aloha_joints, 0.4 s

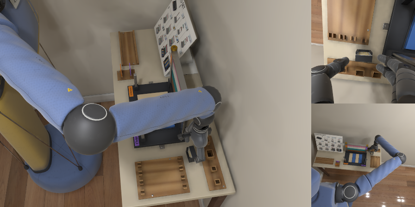R joints 90 60 -115 87 -66 2 28, 743 -572 961, -1 1 -100, 1 100 1, 78, tips 0 -51 176, 15 49 178, -15 50 178. Torso joints 911. Base. Camera 456 -1074 2066, 13 57 -81, 97 -22 0
[1.577, 1.054, -2.006, 1.524, -1.145, 0.031, 0.482, 0.51, 0.000, -0.051, 0.176, 0.015, 0.049, 0.178, -0.015, 0.050, 0.178, 0.911, 0.000, 0.000, 0.000]

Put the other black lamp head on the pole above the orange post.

[1.567, 1.055, -2.006, 1.531, -1.131, 0.010, 0.493, 0.48, 0.000, -0.047, 0.176, 0.015, 0.045, 0.178, -0.015, 0.046, 0.178, 0.911, 0.000, 0.000, 0.000]
